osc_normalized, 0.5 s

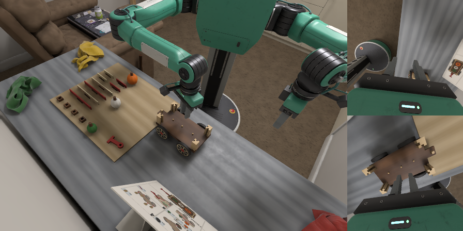R 628 -46 127, 1 0 -100, -61 -79 -1, 20. L 620 265 230, 1 -2 -100, 93 -37 1, 46. Camera 1125 46 724, -61 -17 -78, -34 94 6

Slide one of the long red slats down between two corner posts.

[-0.088, -0.719, -0.007, 0.000, 0.005, -0.498, 0.64, -0.001, 0.000, 0.000, 0.000, 0.000, 0.000, 0.17]
